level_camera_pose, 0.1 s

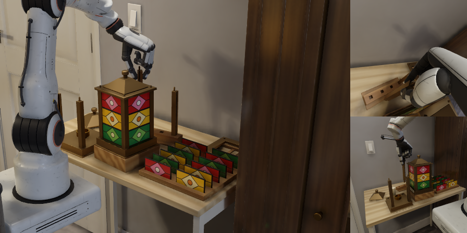R -120 591 1850, 3 100 2, 99 -3 12, 3, tips 21 50 176, 22 83 177, 10 64 89, -14 60 79, -31 60 72. Base. Camera 850, 1 38 93, 100 -1 0
R470648713503600502599497512003t500500500i500500500m500500500r500500500l500500500 B500500500

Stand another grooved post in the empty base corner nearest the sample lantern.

R463647712503600499598497482000t501514496i502487496l501500500
